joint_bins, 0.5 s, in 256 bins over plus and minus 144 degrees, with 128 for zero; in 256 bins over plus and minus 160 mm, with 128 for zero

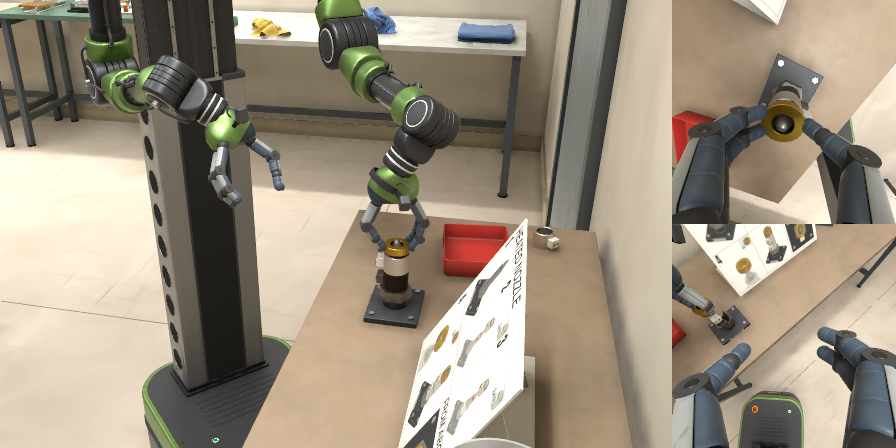R joints -1 -15 122 45 -76 71, 497 -131 259, 64 7 -77, 11 -99 0, 73, tips 0 -46 146, 12 45 147, -12 45 147. L joints -9 32 53 34 -97 73, 619 87 145, 3 7 -100, -45 -89 -7, 36, tips 0 27 144, 12 -26 146, -12 -26 146. Torso joints 845. Base. Camera 1539 -620 765, -76 47 -45, 54 84 -1

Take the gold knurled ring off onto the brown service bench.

128 128 128 128 128 128 150 128 128 128 128 128 128 128 128 128 125 120 141 112 153 183 44 128 128 128 128 128 128 128 128 128 128 128 128 128
